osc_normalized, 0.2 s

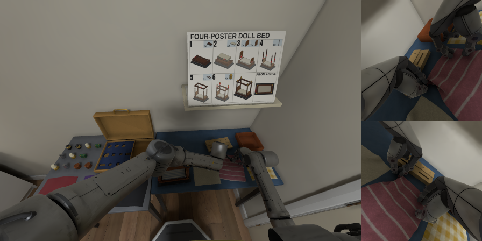R 494 -418 16, -4 1 -100, 99 11 -4, 21, tips 15 31 134, 25 68 135, 7 69 135, -11 43 71. L 544 -292 17, -1 4 -100, -85 53 3, 2, tips 17 -41 134, 26 -60 136, 7 -59 135, -11 -43 72. Base. Head -4 45. Camera 134 -8 785, 70 -5 -71, -7 -100 0

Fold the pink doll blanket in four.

[0.013, -0.020, -0.002, 0.000, 0.000, 0.000, 0.57, 0.000, 0.000, 0.000, 0.005, 0.007, 0.002, 0.000, 0.000, 0.000, 0.000, 0.000, 0.000, 0.000, 0.008, 0.000, 0.011, 0.001, -0.024, 0.94, 0.000, 0.000, 0.000, 0.000, 0.000, 0.000, 0.000, 0.000, 0.000, 0.000, 0.000, 0.000, 0.000, 0.000, 0.000, 0.000, 0.000]
